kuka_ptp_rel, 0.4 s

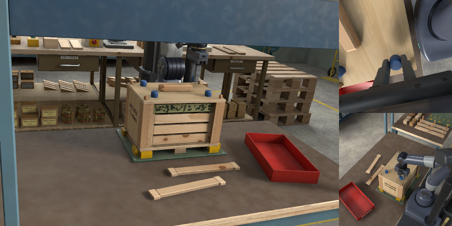R joints -6 -10 116 0 75 -85, 280 25 259, -1 0 -100, -100 -1 1, 26. Torso joints 481. Base. Camera 1649 -642 635, -87 36 -34, 35 93 10

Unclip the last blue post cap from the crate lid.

PTP_REL {A1 0.88, A2 1.46, A3 1.66, A4 -0.01, A5 -3.12, A6 -0.88}
GRIP(13.9)
